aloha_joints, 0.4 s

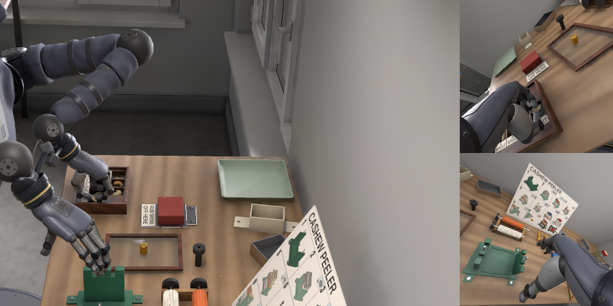R joints 63 70 -27 107 73 -96 25, 503 -404 215, 0 0 -100, 100 0 0, 96, tips 15 -12 123, 21 106 124, 4 106 125, -13 107 122, -28 104 102. L joints 108 12 -112 137 66 -94 144, 357 41 22, 0 0 -100, -95 -30 0, 1, tips 18 -34 106, 19 -57 108, 6 -44 69, -10 -41 61, -21 -40 55. Torso joints 554. Base. Camera 988 -1451 1121, -17 85 -51, 97 23 6
[1.884, 0.205, -1.951, 2.388, 1.154, -1.648, 2.506, 0.01, 0.018, -0.034, 0.106, 0.019, -0.057, 0.108, 0.006, -0.044, 0.069, -0.010, -0.041, 0.061, -0.021, -0.040, 0.055, 1.100, 1.225, -0.463, 1.873, 1.277, -1.678, 0.439, 1.00, 0.015, -0.012, 0.123, 0.021, 0.106, 0.124, 0.004, 0.106, 0.125, -0.013, 0.107, 0.122, -0.028, 0.104, 0.102, 0.554, 0.000, 0.000, 0.000]

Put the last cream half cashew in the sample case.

[1.884, 0.205, -1.951, 2.388, 1.154, -1.648, 2.506, 0.10, 0.018, -0.028, 0.107, 0.018, -0.063, 0.108, 0.006, -0.044, 0.069, -0.010, -0.041, 0.060, -0.021, -0.040, 0.055, 1.100, 1.225, -0.464, 1.873, 1.277, -1.678, 0.439, 1.00, 0.015, -0.012, 0.123, 0.021, 0.106, 0.124, 0.004, 0.106, 0.125, -0.013, 0.107, 0.122, -0.028, 0.104, 0.102, 0.554, 0.000, 0.000, 0.000]
